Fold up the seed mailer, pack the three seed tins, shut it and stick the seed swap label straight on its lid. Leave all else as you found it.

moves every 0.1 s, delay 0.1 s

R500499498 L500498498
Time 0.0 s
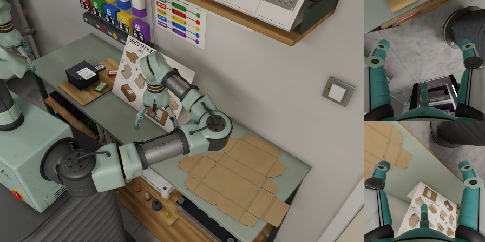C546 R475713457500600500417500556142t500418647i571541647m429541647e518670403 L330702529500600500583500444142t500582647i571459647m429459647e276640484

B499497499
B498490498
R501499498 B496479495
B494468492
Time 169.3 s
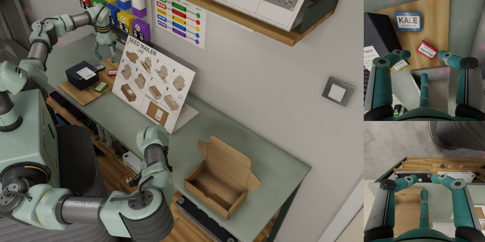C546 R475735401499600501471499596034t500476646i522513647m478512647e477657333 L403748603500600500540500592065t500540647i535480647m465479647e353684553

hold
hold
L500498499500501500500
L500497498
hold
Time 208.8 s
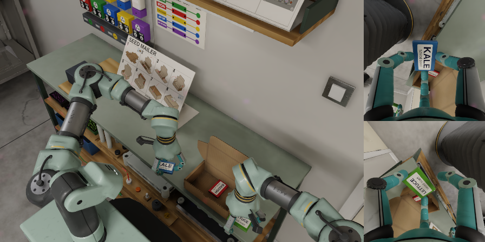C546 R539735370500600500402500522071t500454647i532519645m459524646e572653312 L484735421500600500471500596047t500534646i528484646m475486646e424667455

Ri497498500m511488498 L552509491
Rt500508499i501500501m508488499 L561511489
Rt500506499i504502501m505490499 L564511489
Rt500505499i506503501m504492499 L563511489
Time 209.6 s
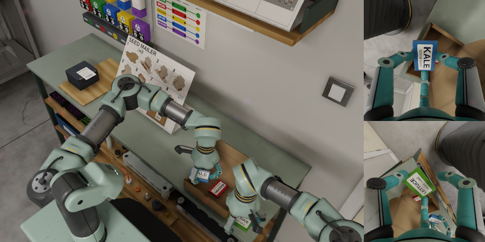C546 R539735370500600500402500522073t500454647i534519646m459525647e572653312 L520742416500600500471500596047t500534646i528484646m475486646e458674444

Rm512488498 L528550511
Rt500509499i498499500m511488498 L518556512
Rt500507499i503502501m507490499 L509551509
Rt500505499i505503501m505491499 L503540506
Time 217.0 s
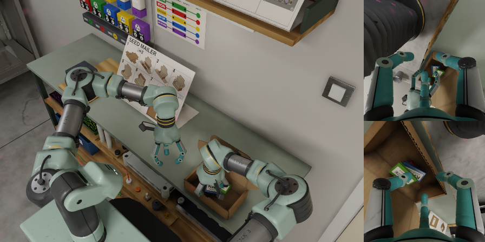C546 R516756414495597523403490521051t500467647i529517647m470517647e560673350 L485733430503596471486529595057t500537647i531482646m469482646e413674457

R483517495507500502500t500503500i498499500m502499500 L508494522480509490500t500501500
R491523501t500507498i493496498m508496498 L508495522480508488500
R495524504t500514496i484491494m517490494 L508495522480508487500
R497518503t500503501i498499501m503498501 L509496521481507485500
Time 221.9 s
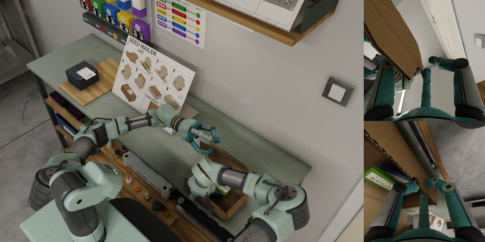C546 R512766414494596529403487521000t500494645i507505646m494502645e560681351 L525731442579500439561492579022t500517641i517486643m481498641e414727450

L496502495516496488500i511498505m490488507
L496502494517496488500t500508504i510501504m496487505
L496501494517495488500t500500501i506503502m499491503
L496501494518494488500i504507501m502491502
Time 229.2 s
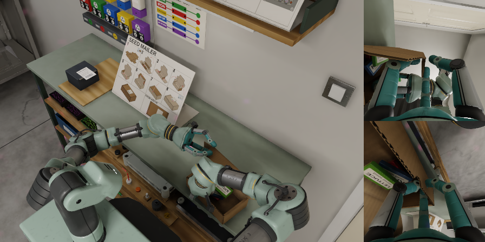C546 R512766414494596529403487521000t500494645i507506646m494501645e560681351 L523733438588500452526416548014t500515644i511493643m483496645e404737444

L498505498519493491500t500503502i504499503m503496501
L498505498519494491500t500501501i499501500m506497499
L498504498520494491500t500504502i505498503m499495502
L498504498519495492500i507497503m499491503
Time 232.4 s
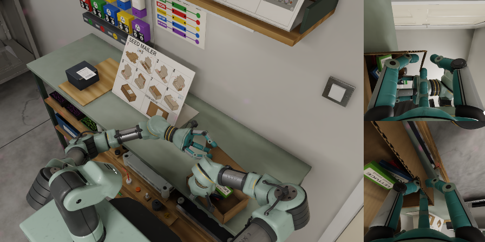C546 R512766414493596528403487519000t500494645i507506646m494501645e561681351 L524734438587500451526416547031t500523647i520489647m480486647e406737444

R509497498500495500500 L506495500482501510500m499499500
R509497498500495500500 L506495500482500510500t500503500i502498500m498499500e508491506
R508498498501496500500 L506496500482501510500t500507500i505497500m494497500
R507498498501496500500 L506496501483501511500
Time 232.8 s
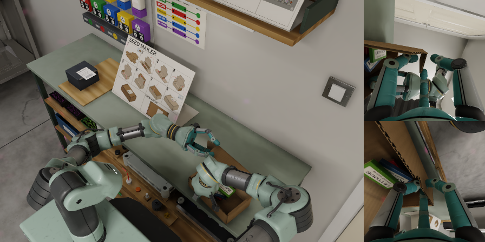C546 R515765414492596528402487514000t500494645i507506646m494501645e562681349 L526733438587499450535430562035t500525647i522488647m477486646e408734446

R506498498 L506496502482502511500m495497500
R506498498500497500500 L506496502482502511500
R507498499500497500500i468478468 L506496503482502511500m499499500
R507498498500497500500 L506496503482502511500
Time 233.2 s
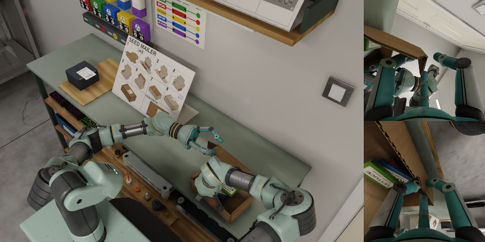C546 R517765414490596528401487511000t500494645i507506646m494501645e563681347 L527732439586500448544449574046t500530647i525485647m471483647e410732447

R506498498500497500500 L506496503482502511500m501500500
R506498498 L505496503482502511500t500501500i502499500m501501500
R504499498500498500500 L495497512483503511500m502502500
L481497524484503511500t500503500i503498500m500501500
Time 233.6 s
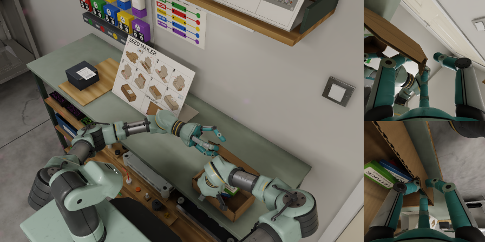C546 R519765414490596527401487508000t500494645i507506646m494501645e564681346 L529731441585500447550468580046t500530647i526485647m471483647e413730448

R501499499 L474498528484501512500t500502500
L476497523483499513500
R500498499 L482498515482497514500
L486498511481496515500
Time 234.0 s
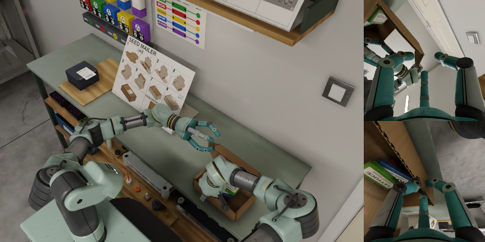C546 R519765414489596527401487507000t500494645i507506645m494501645e564681346 L522731449584501446554493584049t500533647i529483647m472484647e409726450

L487498510482496516500
L488498509482496516500
L487497510482496515500
L488499510482496515500
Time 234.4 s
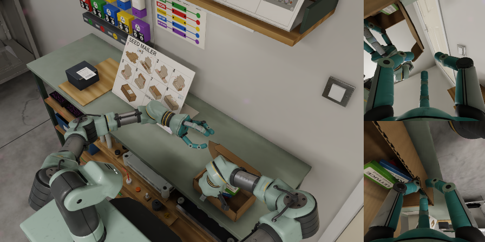C546 R520765414489596527401487507000t500494645i507506645m494501645e564681346 L519731452586504449550516585050t500533647i529483647m472484647e405723451

L488499510482496515500
L489501510482496515500
L490504509482496516500
L491506509482496516500
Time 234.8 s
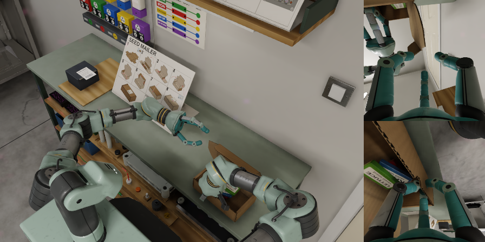C546 R519765414489596527401487507000t500494645i507506645m494501645e564681346 L515731456587508451542541581050t500533647i529483647m472484647e401719453

L494508508482496516500
L496511507482496515500
L498512505482496515500
L499513505482495515500
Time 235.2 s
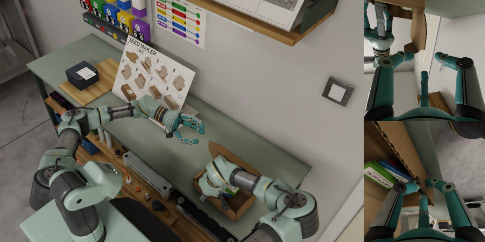C546 R519765414489596527401487507000t500494645i507506645m494501645e564681346 L513735460587514453527565571050t500533647i529483647m472484647e400716454

L500514504481496516500
L500513504482496515500
L500510502486497512500
hold
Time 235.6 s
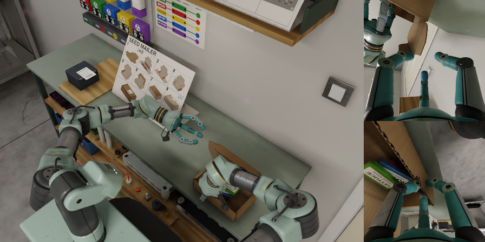C546 R520765414489596527401487507000t500494645i507506645m494501645e564681346 L512740462586519454512582556050t500533647i529483647m472484647e401714454

hold
hold
hold
R500500499t500524483i471481474m530485473
R500501499t500510494i487491491m514493491
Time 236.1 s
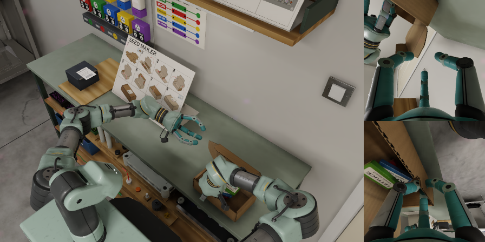C546 R520765414489596527401487507000t500494645i507506646m494501645e564681346 L512741462586521454508585552050t500533647i529483647m472484647e402714454

Rt500499500i501500500m499500500
Rt500498500i501501500m499501500
R499499498t500498500i502501500m498501500
Rt500497499i502501499m497502499
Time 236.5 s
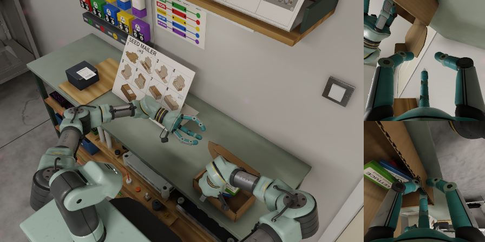C546 R520766414489596527401487507004t500490646i509508646m491502646e564681346 L512741462586521454508585552050t500533647i529483647m472484647e402714454

Rt500490500i509504500m490507500
R500497498t500482501i517508500m481514500
R500490497501505500500t500484501i514507501m482514501
R501481495501511500500m490507501e499486499
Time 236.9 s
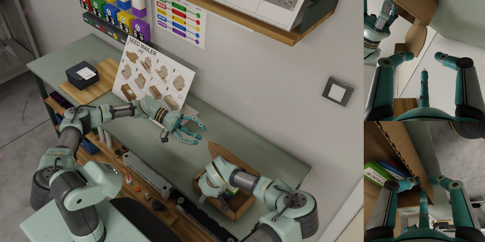C546 R519766414489596527401487507031t500477646i520513646m479511646e564681346 L512741462586521454508585552050t500533647i529483647m472484647e402714454

R501473494501515499500t500496500m498502501e499481498
R504471492501516500500t500495500i504501500m499501500e502480493
R516477487505513505500m498501500e518495470
R529485479510509511500i503501500m498501500e533511444
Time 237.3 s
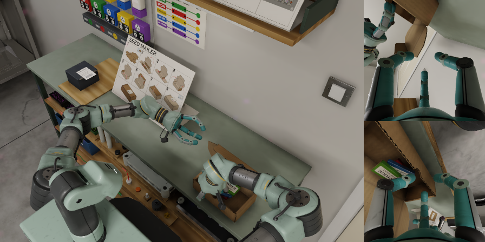C546 R521757412494595530404486523047t500468647i527516647m473516646e566675343 L512741462586521454508585552050t500533647i529483647m472484647e402714454

R541491474515505516500e541524423
R546493471518503518500e538530413
R546494471518502518500e530531413
R545495471518502518500e521533416
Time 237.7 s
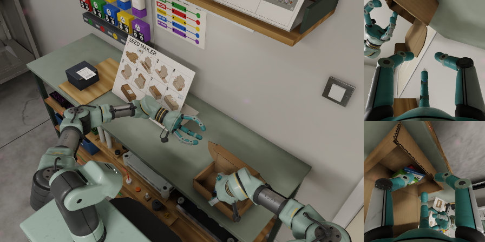C546 R532755405481588544409468524050t500467647i529516647m472516647e575680325 L513741462586521454508585553050t500533647i529483647m472484647e402714454

R544494472518502518500e513532420
R545495472519502518500
R545495472519502518500
R546494473519502517500
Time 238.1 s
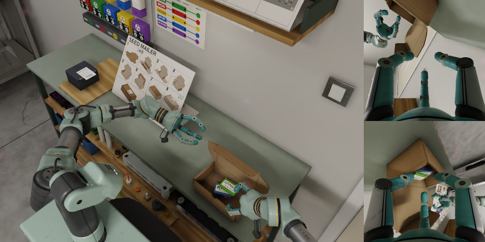C546 R546753397466572560418446518050t500467647i529516647m472516647e581690298 L512741462586521454508585553050t500533647i529483647m472484647e402714454

R546492477519502517500
R546488484519503517500
R545483495519503518500
R544479505520502518500
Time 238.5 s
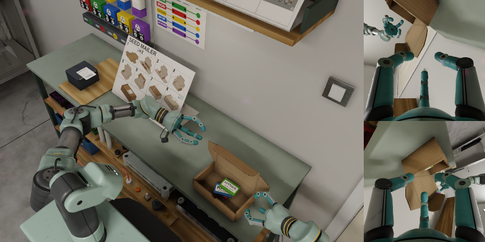C546 R563750391456549575431428507050t500467647i529516647m472516647e578705278 L513741462586521454508585553050t500533647i529483647m472484647e402714454

R543476512520502518500
R539476515519502517500
R527481512514502512500
hold
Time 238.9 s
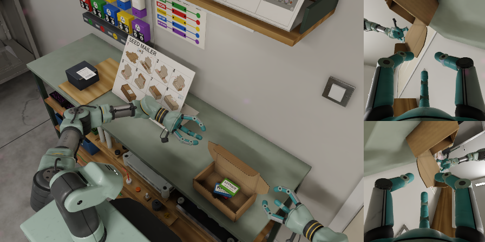C546 R576742395451524584446416492050t500467647i529516647m472516647e577714282 L513741462586521454508585553050t500533647i529483647m472484647e402714454

R504495502
hold
hold
hold
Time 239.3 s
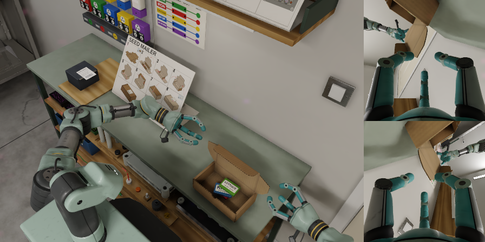C546 R577741396451521585448415490050t500467647i529516647m472516647e576715283 L513741462586521454508585553050t500533647i529483647m472484647e402714454

hold
hold
R498499500
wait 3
R499499500
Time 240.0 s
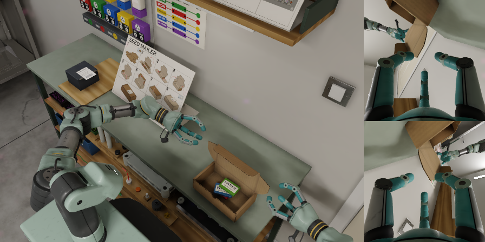C546 R577741396451521585448415490050t500467647i529516647m472516647e576715283 L513741462586521454508585553050t500533647i529483647m472484647e402714454

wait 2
R491499508501500501500 L507499493500501499500
R482499517502501501500 L514499486
R474499525 L521499479499502498500
R473499526502501501500 L523499477499502498500
